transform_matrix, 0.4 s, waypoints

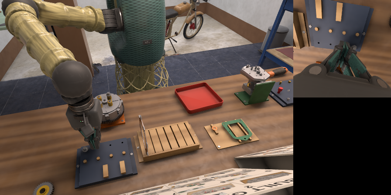R 874 -377 58, 0 1 -100, -23 -97 -1, 0. Base. Camera 1266 -307 529, -73 19 -65, 29 96 -4
matrix: 0.973 -0.229 -0.002 0.874 -0.229 -0.973 0.006 -0.377 -0.003 -0.006 -1.000 0.058; gripper: 0.000
base: 0.000 0.000 0.000

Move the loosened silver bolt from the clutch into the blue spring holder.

matrix: 0.973 -0.229 -0.002 0.874 -0.229 -0.973 0.006 -0.377 -0.004 -0.005 -1.000 0.037
